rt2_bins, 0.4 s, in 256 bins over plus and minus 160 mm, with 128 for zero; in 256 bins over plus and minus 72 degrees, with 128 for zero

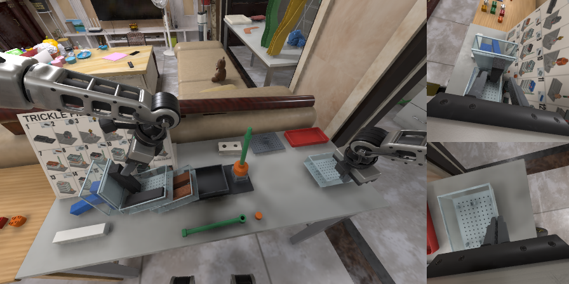R 385 -464 825, 5 -32 -95, -99 -16 1, 3. L 377 225 952, -8 64 -77, 99 13 0, 46. Base. Camera 120 -2 1313, 67 -2 -74, -3 -100 0

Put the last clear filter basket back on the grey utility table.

0 128 128 116 128 128 128 255 128 128 128 128 128 128 148 128 128 128
